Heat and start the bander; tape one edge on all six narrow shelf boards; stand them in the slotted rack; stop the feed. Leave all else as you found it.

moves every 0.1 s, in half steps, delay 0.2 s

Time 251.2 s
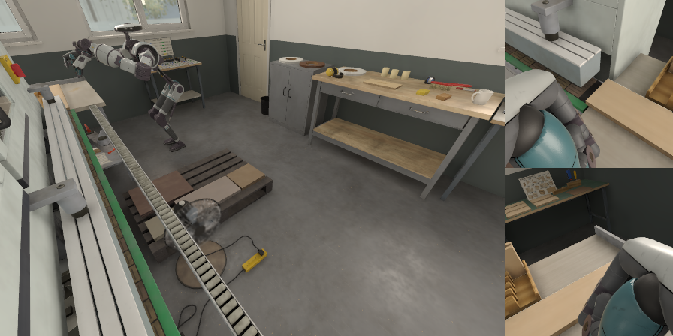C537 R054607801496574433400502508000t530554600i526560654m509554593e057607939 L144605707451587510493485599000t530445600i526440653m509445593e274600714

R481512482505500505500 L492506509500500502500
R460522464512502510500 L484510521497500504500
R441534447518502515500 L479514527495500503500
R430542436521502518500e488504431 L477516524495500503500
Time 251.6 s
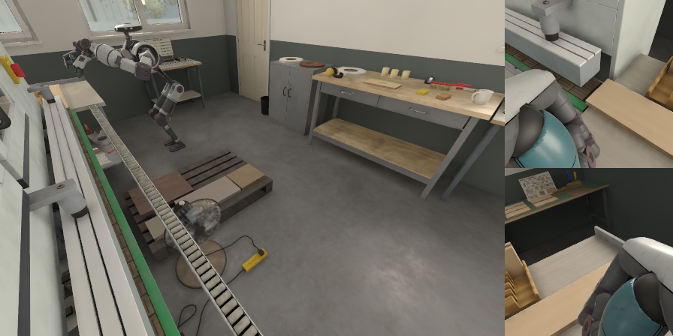C537 R052608799495576435400500508000t530554600i526560654m509554593e056608935 L144605708451586510493485599000t530445600i526440653m509445593e273601713

R425546431521502520500e491502427 L479514525497500504500
R423544431520504522500e492500423 L481514527497500504500
R423544431522504522500e494502422 L481512527497500504500
R423546431522504522500e496502420 L481516527497502504500
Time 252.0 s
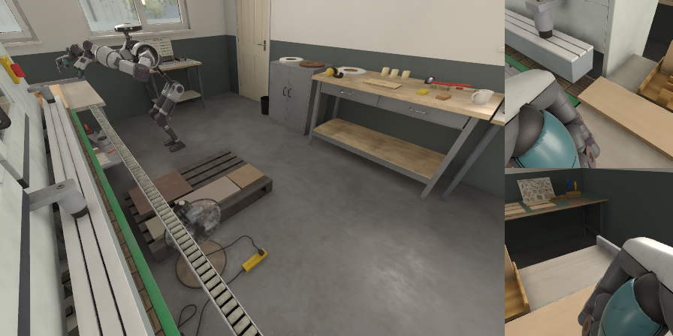C537 R037617787484583447401487508000t530554600i526560654m509554593e054609920 L139608713449585507493488599000t530445600i526440653m509445593e268603712

R423546429522502522500e500502421 L481514525497502504500
R423548429522502524500e503502419 L481516527497500504500
R423546429520504524500e505500418 L481512527497500506500
R425550433520504522500e509504418 L481514527497500504500
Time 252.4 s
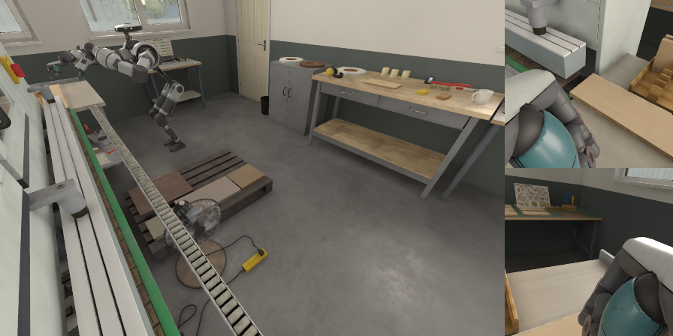C537 R020627773471588462404471506000t530554600i526560654m509554593e054609904 L135611719447584506494490599000t530445600i526440653m509445593e264606712

R434554439519502520500e512506425 L481512527495500503500
R444560449515502517500e513512437 L479512527495500503500
R465568469508502512500e511524459 L479514527497502504500
R486570489503500507500e508534487 L481514527497502504500
